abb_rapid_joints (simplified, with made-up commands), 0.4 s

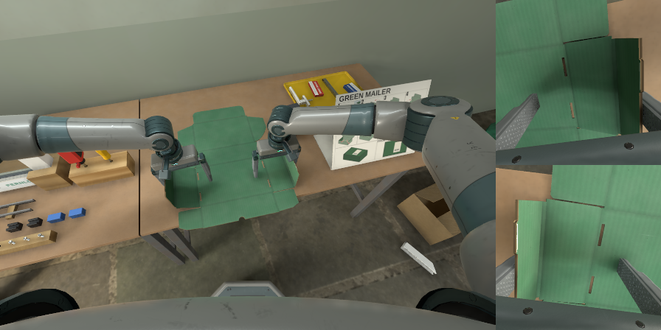R joints 70 24 -102 89 71 -71 58, 586 -96 15, 0 0 -100, -22 98 0, 128. L joints 71 44 -102 110 68 -66 84, 516 201 48, 2 -10 -99, -22 97 -10, 128. Torso joints 805. Base. Head 0 56. Camera 126 2 738, 56 0 -83, 0 -100 0
T_ROB_R: MoveAbsJ [70.4,23.7,-102.2,89.3,70.9,-70.5,58.3], v10, fine, tool0;
T_ROB_R: g_MoveTo 127.9;
T_ROB_L: MoveAbsJ [70.9,44.1,-102.5,110.4,67.6,-65.8,84.5], v10, fine, tool0;
T_ROB_L: g_MoveTo 128.0;
Set_torso [805.1];
Set_base [0.0,0.0,0.0];
Set_head [-0.1,56.1];

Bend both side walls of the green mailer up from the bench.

T_ROB_R: MoveAbsJ [70.1,23.3,-102.3,88.8,70.8,-70.2,58.3], v20, fine, tool0;
T_ROB_R: g_MoveTo 128.0;
T_ROB_L: MoveAbsJ [74.1,40.8,-101.6,111.6,70.2,-68.5,87.7], v150, fine, tool0;
Set_head [-0.1,56.0];
